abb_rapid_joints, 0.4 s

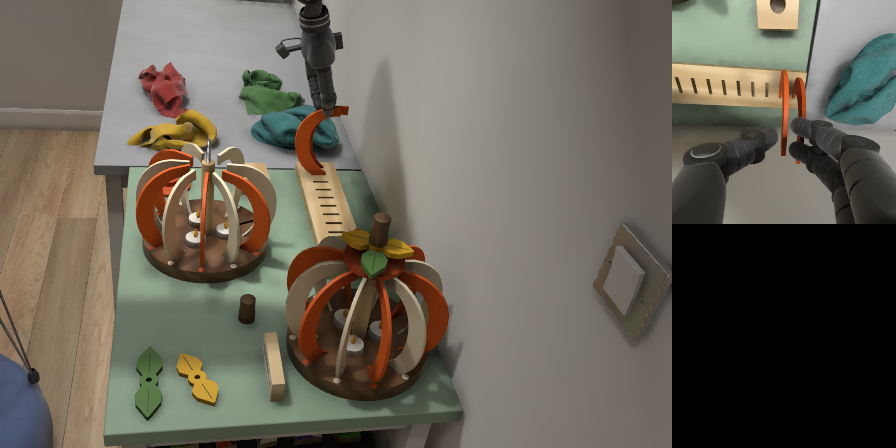R joints 101 6 -105 80 -70 0 74, 894 148 204, 25 7 -96, -2 100 7, 13, tips 0 -18 176, 15 17 178, -15 17 178. Torso joints 690. Base. Camera 580 -1170 830, 23 79 -57, 97 -19 13
MoveAbsJ [100.9,6.2,-105.4,79.6,-69.7,0.0,73.7], vmax, fine, tool0;
g_MoveTo 12.9;
Set_thumb [0.0,-18.5,176.1];
Set_index [15.2,16.8,178.3];
Set_middle [-15.2,17.0,178.4];
Set_torso [689.7];
Set_base [0.0,0.0,0.0];

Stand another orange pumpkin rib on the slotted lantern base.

MoveAbsJ [100.0,6.2,-106.0,80.0,-69.3,-1.5,74.3], vmax, fine, tool0;
g_MoveTo 12.8;
Set_index [15.2,16.3,178.2];
Set_middle [-15.2,16.9,178.4];
